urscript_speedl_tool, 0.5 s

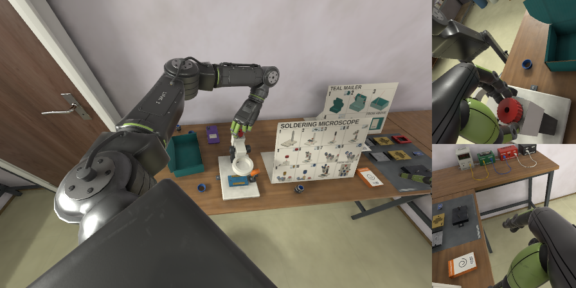R 620 395 180, 32 73 60, 88 0 -47, 96, tips 15 -11 123, 23 103 125, 7 105 125, -10 40 66, -21 39 59. L 99 428 434, 0 100 1, 63 -1 77, 35, tips 15 -23 124, 25 -72 125, 7 -73 126, -10 -43 56, -22 -42 51. Base. Head 43 50. Camera 667, 0 76 65, 100 0 0

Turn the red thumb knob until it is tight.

speedl(in_tool([0.000, 0.001, 0.000, 0.00, 0.00, 0.00]), a=5) # right
rq_move(0) # right
set_thumb([0.000, 0.000, 0.000]) # right
set_index([0.000, 0.000, 0.000]) # right
set_middle([0.000, 0.000, 0.000]) # right
set_ring([0.000, 0.000, 0.000]) # right
set_little([0.000, 0.000, 0.000]) # right
speedl(in_tool([-0.001, 0.000, 0.001, 0.00, 0.00, -1.08]), a=5) # left
rq_move(134) # left
set_thumb([0.000, 0.007, 0.000]) # left
set_index([-0.002, -0.009, 0.000]) # left
set_middle([0.000, -0.006, -0.002]) # left
set_ring([0.000, 0.005, 0.020]) # left
set_little([0.001, 0.004, 0.010]) # left
set_base([0.000, 0.000, 0.000])
set_head([0.00, 0.00])
